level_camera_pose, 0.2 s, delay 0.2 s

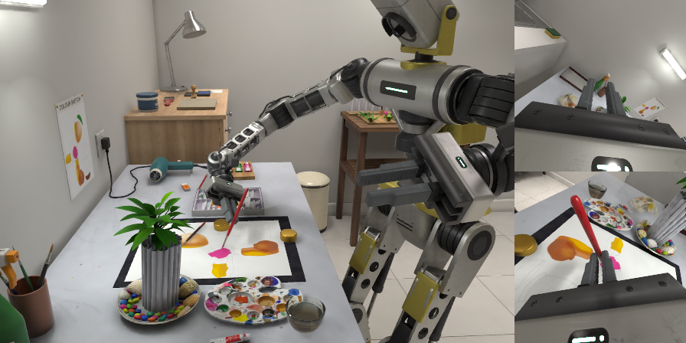R -69 494 1004, 26 48 -84, -74 -47 -49, 8. L 140 186 462, -99 10 -13, -16 -47 87, 22. Base. Camera 572, 0 34 94, 100 0 0
R483623501526548416426453451008 L535546366401510487484453587022 B500500500

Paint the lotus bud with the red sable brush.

R476623497526548416426453451000 L535546365
